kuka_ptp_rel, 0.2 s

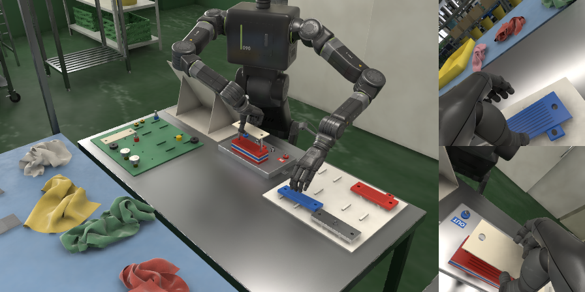R joints 82 1 -99 68 124 -78 -96, 363 96 146, 0 2 -100, -91 41 0, 34, tips 16 14 115, 16 80 115, 7 45 62, -10 43 56, -22 42 51. L joints 37 59 -50 84 68 -32 -1, 548 362 85, 17 -8 -98, -93 30 -19, 71, tips 15 -4 124, 21 -90 126, 4 -89 126, -13 -90 122, -27 -88 109. Torso joints 376. Base. Camera 1728 621 968, -77 -37 -52, -43 90 -2

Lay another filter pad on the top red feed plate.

R: PTP_REL {A1 -0.05, A2 0.06, A3 -0.46, A4 0.67, A5 -1.15, A6 0.72, A7 0.02}
R: GRIP(18.9)
L: GRIP(70.8)
